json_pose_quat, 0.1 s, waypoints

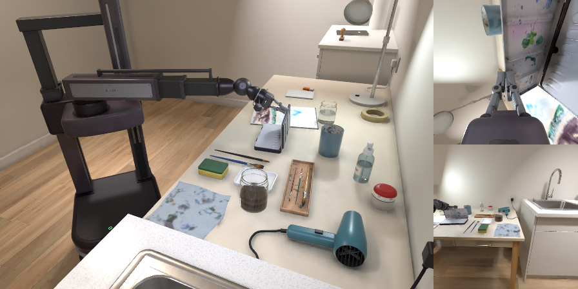R 458 750 129, 57 70 -42, -27 -33 -91, 1. Camera 1394 127 623, -81 28 -51, 35 94 -3
{"arm": {"position": [0.458, 0.750, 0.129], "rotation": [0.505, -0.794, 0.284, -0.181], "gripper": 0.001}}

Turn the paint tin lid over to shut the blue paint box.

{"arm": {"position": [0.451, 0.740, 0.127], "rotation": [0.503, -0.796, 0.285, -0.180], "gripper": 0.000}}
